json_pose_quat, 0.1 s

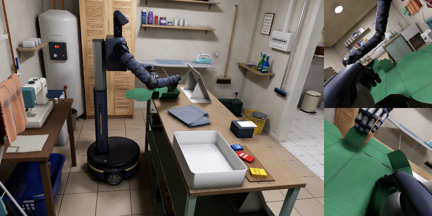R 521 -41 15, -10 7 -99, 7 100 6, 96, tips 16 -14 123, 21 104 125, 4 102 125, -12 107 121, -28 104 102. L 383 126 70, -1 -57 -82, 2 82 -57, 47, tips 15 -14 125, 21 -77 126, 4 -76 126, -12 -77 122, -28 -79 109. Base. Camera 3 -2078 769, 20 90 -40, 98 -19 7
{"right": {"position": [0.521, -0.041, 0.015], "rotation": [0.053, -0.034, -0.998, -0.031], "gripper": 0.096, "thumb": [0.016, -0.014, 0.123], "index": [0.021, 0.104, 0.125], "middle": [0.004, 0.102, 0.125], "ring": [-0.012, 0.107, 0.121], "little": [-0.028, 0.104, 0.102]}, "left": {"position": [0.383, 0.126, 0.070], "rotation": [0.000, -0.008, -0.954, 0.299], "gripper": 0.047, "thumb": [0.015, -0.014, 0.125], "index": [0.021, -0.077, 0.126], "middle": [0.004, -0.076, 0.126], "ring": [-0.012, -0.077, 0.122], "little": [-0.028, -0.079, 0.109]}, "base": [0.000, 0.000, 0.000]}

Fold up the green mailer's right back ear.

{"right": {"position": [0.517, -0.046, -0.010], "rotation": [0.068, -0.031, -0.997, -0.017], "gripper": 0.087, "thumb": [0.012, 0.011, 0.127], "index": [0.021, 0.106, 0.124], "middle": [0.004, 0.083, 0.127], "ring": [-0.012, 0.106, 0.121], "little": [-0.029, 0.105, 0.102]}, "left": {"position": [0.387, 0.090, 0.080], "rotation": [0.003, -0.007, -0.954, 0.301], "gripper": 0.045, "thumb": [0.015, -0.016, 0.124]}}
